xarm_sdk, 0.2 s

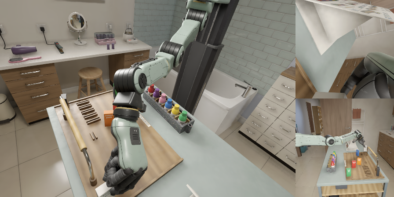R 889 397 123, 59 -4 -81, 7 100 0, 7, tips 20 38 148, 21 75 150, 8 54 76, -14 51 68. Base. Camera 966 550 527, -57 -55 -61, -75 65 12
arm.set_servo_cartesian([889.1, 396.5, 122.9, -179.7, 36.1, 176.4])
arm.set_gripper_position(51)
arm.move_thumb(19.7, 38.2, 148.4)
arm.move_index(20.9, 74.6, 149.8)
arm.move_middle(8.5, 53.8, 76.2)
arm.move_ring(-13.6, 50.7, 67.7)
base.move(0.0, 0.0, 0.0)

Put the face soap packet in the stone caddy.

arm.set_servo_cartesian([888.2, 396.9, 138.7, -179.7, 36.1, 176.2])
arm.set_gripper_position(0)
arm.move_thumb(20.5, 47.2, 146.5)
arm.move_index(21.7, 66.0, 147.4)
arm.move_middle(8.4, 53.6, 76.3)
arm.move_ring(-13.6, 50.5, 67.7)
